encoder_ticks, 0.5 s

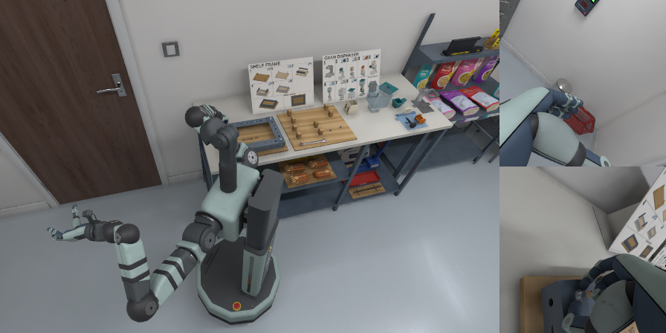R joints 137 -11 -53 122 -7 -17 68, 341 -503 883, 0 0 -100, -16 -99 0, 9, tips 14 24 89, 16 53 92, 6 38 58, -8 35 53. L joints 159 83 79 125 85 21 61, 463 396 1181, 93 -38 -5, -34 -88 34, 81, tips 13 10 103, 18 -89 104, 3 -89 105, -11 -90 102. Torso joints 600. Base. Camera -263 628 2081, 22 -60 -77, -92 -39 4
3610,1920,1441,3438,1973,1850,2817,9,14,24,89,16,53,92,6,38,58,-8,35,53,3852,2989,2950,3468,3012,2283,2741,81,13,10,103,18,-89,104,3,-89,105,-11,-90,102,600,0,0,2048

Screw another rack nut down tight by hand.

3611,1920,1440,3439,1973,1849,2817,0,10,32,89,20,42,90,6,38,58,-8,35,53,3852,2989,2951,3468,3013,2283,2741,81,13,10,103,18,-89,104,3,-89,105,-11,-90,102,600,0,0,2048
